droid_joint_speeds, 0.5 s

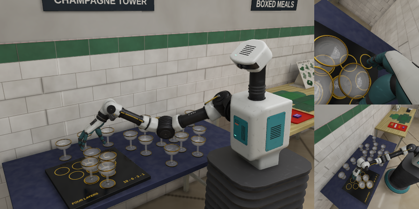R joints 53 36 69 37 -82 -15, 618 -501 160, 0 0 -100, 100 4 0, 96, tips 15 -12 123, 21 106 124, 4 107 125, -13 107 122, -28 103 103. Torso joints 261. Base. Camera 819 786 825, -38 -86 -33, -92 40 0

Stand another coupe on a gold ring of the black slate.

[0.01, 0.03, -0.01, 0.04, -0.01, -0.02, 0.00, 0.000, 0.000, 0.000, 0.000, 0.000, 0.000, 0.000, 0.000, 0.000, 0.000, 0.000, 0.000, 0.000, 0.000, 0.000, 0.000, 0.000, 0.000, 0.000]
